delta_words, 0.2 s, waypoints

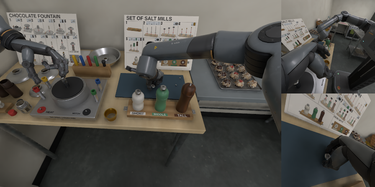R 64 509 505, 0 100 0, 53 -1 85, 32, tips 17 23 124, 26 71 125, 6 71 124, -13 40 67. L -293 284 326, 32 70 -64, -90 0 -44, 56, tips 16 -10 124, 27 -83 125, 6 -83 124, -13 -40 67. Base. Head 0 49. Camera 1396, 0 75 66, 100 0 0

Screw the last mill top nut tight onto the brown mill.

R right 0 close 3t500503500i500497500m500498500r500500500 L right 0 close 1t500501500i500500500m500500500r500500500
